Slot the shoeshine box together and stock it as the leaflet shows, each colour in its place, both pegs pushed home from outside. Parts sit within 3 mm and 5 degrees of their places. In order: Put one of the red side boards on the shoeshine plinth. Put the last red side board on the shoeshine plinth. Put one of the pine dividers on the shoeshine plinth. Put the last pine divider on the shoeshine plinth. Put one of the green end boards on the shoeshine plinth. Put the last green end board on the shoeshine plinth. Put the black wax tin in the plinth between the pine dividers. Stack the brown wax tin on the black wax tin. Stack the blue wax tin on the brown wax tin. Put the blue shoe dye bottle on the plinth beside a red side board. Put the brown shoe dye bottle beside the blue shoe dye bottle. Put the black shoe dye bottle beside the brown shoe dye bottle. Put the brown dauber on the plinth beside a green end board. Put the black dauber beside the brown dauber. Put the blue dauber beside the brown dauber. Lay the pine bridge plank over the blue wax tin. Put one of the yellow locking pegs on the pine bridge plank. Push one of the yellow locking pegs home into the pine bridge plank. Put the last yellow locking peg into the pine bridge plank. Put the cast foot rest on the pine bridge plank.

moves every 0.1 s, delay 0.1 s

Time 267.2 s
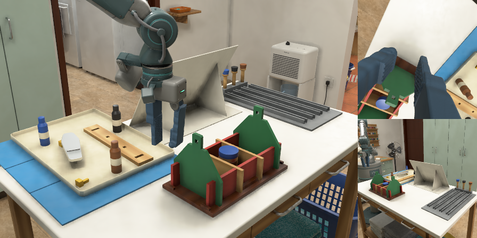C524 R484609459501600500414500552033e401496442

B489566475
B488569474
B488572473
B488573473
B488573472
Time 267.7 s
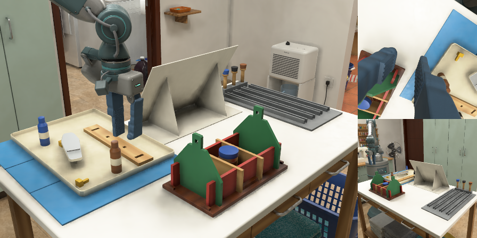C524 R460609471501600500420500560033e376496462

B488573472
B488573473
B488571474
B488568474
B489566475
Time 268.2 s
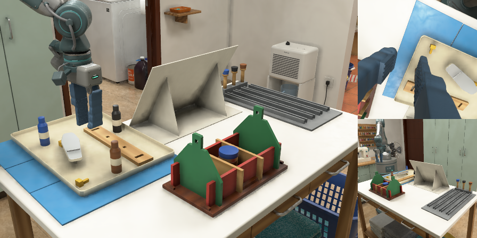C524 R434609487501600500427500568033e352496486

B489563476
B490558478
B491553480
B491549482
B492544483
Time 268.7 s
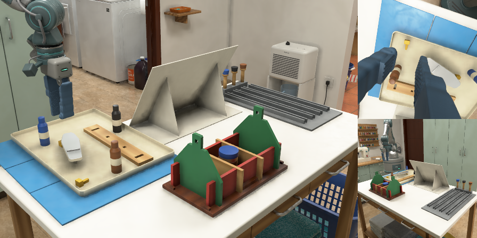C524 R418609500501600500432501573033e334496506

B493537486
B495531488
B496525491
B497518493
B498510496
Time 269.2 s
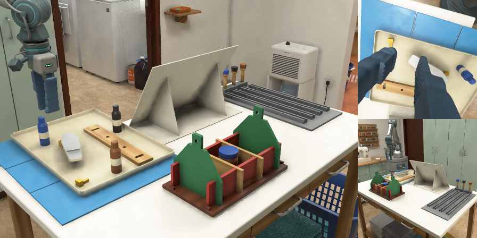C524 R408609509501600500436501576033e326496517

B499504498
B501503498
B504507494
B506512490
B509517486
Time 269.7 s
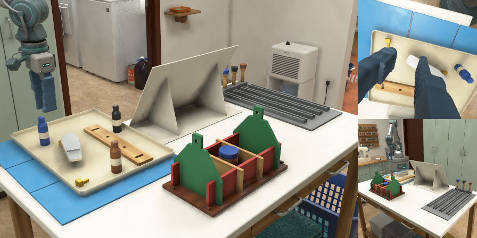C524 R408609509501600500437500578033e326496520

B511522483
B514527479
B517531475
B519535471
B521539468
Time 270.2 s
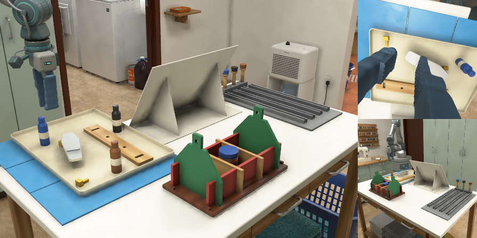C524 R409609514501600500443500582033e328496531

B523544465
B526547462
B528550460
B529553457
B531556454
